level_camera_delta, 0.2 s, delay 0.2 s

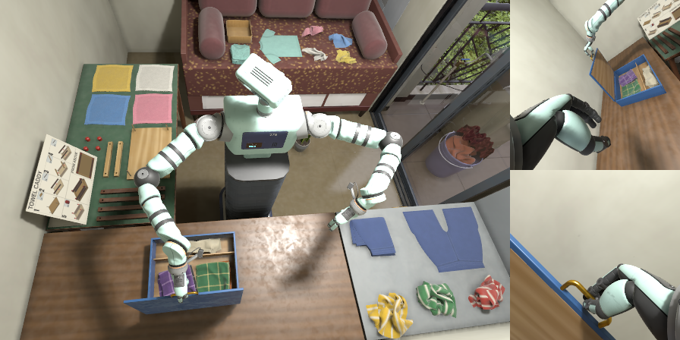R -149 1121 58, 2 96 -28, 9 -28 -96, 0, tips 13 31 104, 20 40 105, 4 39 104. L 417 1069 321, -7 100 -5, 76 8 64, 25, tips 12 -20 105, 18 -58 105, 3 -58 105. Base. Camera 1580, 8 89 45, 100 -9 0

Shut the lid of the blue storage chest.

R495508562507499500500t502515494i496490495m499498498 L501500501500500500501t500500500i500499500m500500501 B500500500
